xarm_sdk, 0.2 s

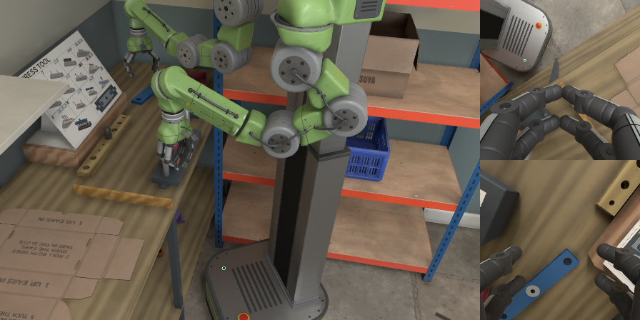R 331 -616 182, 0 1 -100, 100 8 0, 78, tips 18 -47 147, 18 47 147, -18 47 147, -18 -47 147. L 343 38 210, 0 0 -100, 91 41 0, 0, tips 18 8 145, 18 -5 146, -18 -6 146, -18 7 146. Base. Camera 521 1008 985, -28 -74 -62, -94 34 3
right.set_servo_cartesian([331.0, -616.2, 182.5, 179.8, -0.5, 94.5])
right.set_gripper_position(523)
right.move_thumb(18.4, -46.8, 146.8)
right.move_index(18.4, 46.7, 146.7)
right.move_middle(-18.4, 46.8, 146.8)
right.move_ring(-18.4, -47.1, 147.0)
left.set_servo_cartesian([343.2, 37.6, 210.0, 179.9, 0.0, 114.4])
left.set_gripper_position(0)
left.move_thumb(18.4, 8.5, 145.3)
left.move_index(18.4, -4.5, 146.0)
left.move_middle(-18.4, -6.2, 145.9)
left.move_ring(-18.4, 6.8, 145.9)
base.move(0.0, 0.0, 0.0)

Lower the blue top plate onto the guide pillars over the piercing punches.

right.set_servo_cartesian([311.2, -667.1, 196.2, 179.8, 0.1, 80.5])
right.set_gripper_position(524)
right.move_thumb(18.4, -47.1, 146.8)
right.move_index(18.4, 46.3, 146.8)
right.move_middle(-18.4, 46.7, 146.7)
right.move_ring(-18.4, -46.5, 146.9)
left.set_servo_cartesian([343.3, 37.8, 209.9, 179.9, 0.0, 114.4])
left.move_thumb(18.4, 6.4, 144.6)
left.move_index(18.4, -0.8, 144.3)
left.move_middle(-18.4, -2.3, 144.5)
left.move_ring(-18.4, 2.9, 144.5)
